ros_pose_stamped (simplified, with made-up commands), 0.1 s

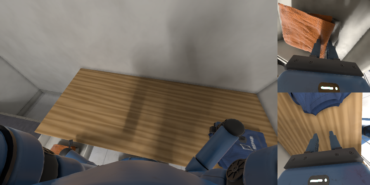R 320 -446 994, 13 -15 -98, -94 28 -17, 38. L 172 530 730, 1 36 -93, -2 -93 -36, 24. Base. Head 3 54. Camera 103 4 1712, 58 3 -81, 5 -100 0
right_pose: {position: {x: 0.3196, y: -0.4455, z: 0.9937}, orientation: {x: -0.590, y: 0.801, z: -0.101, w: 0.008}}
right_gripper: {position: 0.0377}
left_pose: {position: {x: 0.1715, y: 0.5301, z: 0.7303}, orientation: {x: -0.983, y: 0.011, z: -0.003, w: 0.184}}
left_gripper: {position: 0.0241}
base: {forward: 0.0000, left: 0.0000, turn_left: 0.000}
head: {pan: 0.051, tilt: 0.950}

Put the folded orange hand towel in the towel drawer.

right_pose: {position: {x: 0.3195, y: -0.4457, z: 0.9936}, orientation: {x: -0.590, y: 0.801, z: -0.101, w: 0.008}}
left_pose: {position: {x: 0.1713, y: 0.5166, z: 0.7347}, orientation: {x: -0.989, y: 0.011, z: -0.001, w: 0.146}}
left_gripper: {position: 0.0239}
base: {forward: 0.0000, left: 0.0001, turn_left: 0.000}
head: {pan: 0.050, tilt: 0.950}
